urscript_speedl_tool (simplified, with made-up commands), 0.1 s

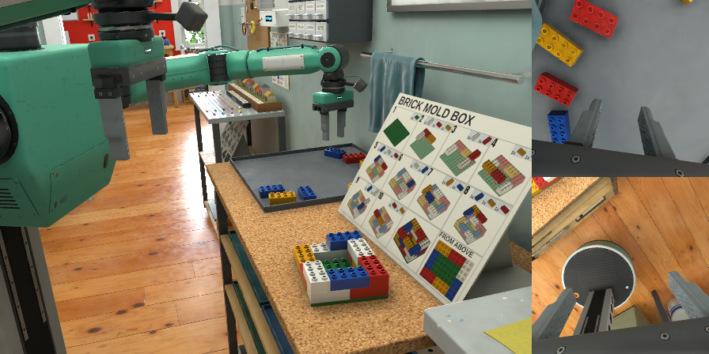R -167 145 586, 0 100 0, -18 0 -98, 110. L 173 337 1288, 0 100 -1, -83 -1 -55, 44. Base. Camera 451, -2 33 94, 100 5 0

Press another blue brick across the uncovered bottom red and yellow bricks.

right: speedl(in_tool([0.000, 0.000, 0.000, 0.00, 0.00, 0.00]), a=5)
right: rq_move(0)
left: speedl(in_tool([-0.162, -0.161, 0.054, -0.06, -0.01, -0.15]), a=5)
left: rq_move(153)
set_base([0.000, 0.000, 0.00])
